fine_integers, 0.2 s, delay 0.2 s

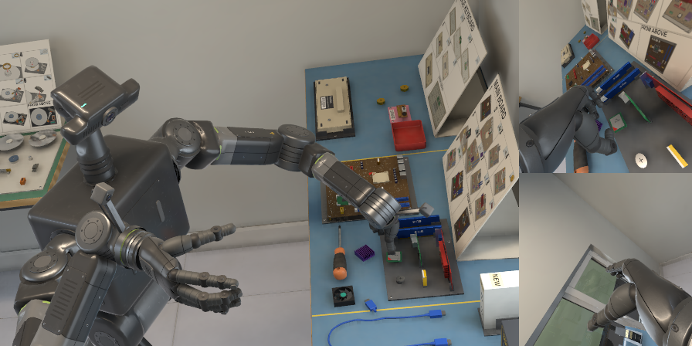R 456 -267 651, 87 49 1, 49 -87 -5, 96, tips 15 -12 123, 21 106 124, 4 106 125, -13 107 122, -28 104 102. L 424 433 61, 0 -1 -100, 32 -95 1, 29, tips 16 -16 107, 16 -78 108, 6 -43 75, -10 -40 66, -22 -39 60. Base. Camera 994 -981 1435, -44 68 -59, 89 43 -16
45618,-26696,65137,-19246,-4484,-19101,9600,1494,-1204,12306,2111,10565,12424,395,10633,12532,-1255,10668,12163,-2815,10436,10223,42365,43300,6118,30918,5103,44,2928,1575,-1623,10718,1599,-7757,10780,600,-4344,7450,-970,-4006,6605,-2160,-3904,5960,0,0,0

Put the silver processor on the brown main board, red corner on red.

45631,-26697,65132,-19253,-4485,-19092,9600,1492,-1200,12307,2112,10562,12425,393,10631,12533,-1256,10666,12164,-2816,10434,10224,42501,43257,5497,30925,5103,49,2944,1579,-1602,10716,1600,-7772,10785,601,-4326,7497,-972,-4010,6616,-2102,-3905,6017,-1,3,0
